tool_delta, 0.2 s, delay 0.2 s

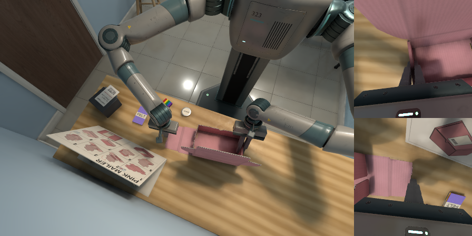R -98 901 288, -2 100 0, -96 -2 26, 0. L 265 882 196, -8 90 -42, -97 3 25, 9. Base. Camera 1753, -4 92 39, 100 5 0

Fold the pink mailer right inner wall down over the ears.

R500476464511500499505 L498501504503499501491 B500500500
